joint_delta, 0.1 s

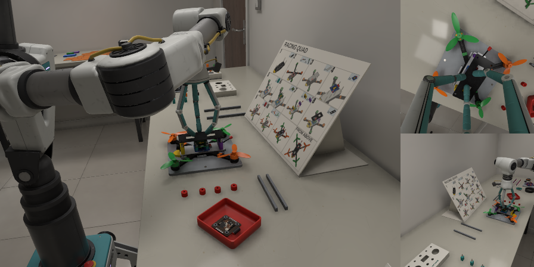R joints 107 34 -85 100 -85 100 -24, 526 -74 70, 1 -5 -100, 0 -100 5, 23, tips 0 -10 198, 20 10 199, -20 10 199. Torso joints 212. Base. Camera 468 -860 428, 7 90 -42, 99 -11 -8

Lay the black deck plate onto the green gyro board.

R499499500500499499501485t500507498i485494495m515493495 B500500500
